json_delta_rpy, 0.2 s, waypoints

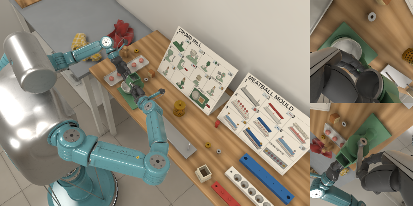R 438 -55 1103, 7 97 23, 9 22 -97, 0, tips 32 78 94, 28 110 121, 5 40 64. L 504 44 1001, -12 -99 0, -2 0 100, 61, tips 17 -9 124, 24 -86 126, 6 -84 125. Base. Camera -13 -752 2150, 37 42 -83, 76 -65 1

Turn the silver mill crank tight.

{"right": {"position": {"x": -1.9, "y": -0.1, "z": -1.9}, "rotation": {"roll": 0.0, "pitch": -0.2, "yaw": 0.0}, "thumb": {"thumb_x": 0.4, "thumb_y": -0.4, "thumb_z": 0.5}, "index": {"index_x": 1.7, "index_y": -6.3, "index_z": 1.7}, "middle": {"middle_x": 0.0, "middle_y": 0.0, "middle_z": -0.1}}, "left": {"position": {"x": 0.2, "y": -0.1, "z": 0.0}, "rotation": {"roll": 0.1, "pitch": -0.2, "yaw": 0.0}, "grip": 0.48, "thumb": {"thumb_x": -2.3, "thumb_y": -17.0, "thumb_z": -2.0}, "index": {"index_x": -0.6, "index_y": 9.2, "index_z": -0.2}, "middle": {"middle_x": -0.5, "middle_y": 6.8, "middle_z": -0.2}}, "base": {"forward": 0.1, "left": 0.0, "turn_left": 0.0}}
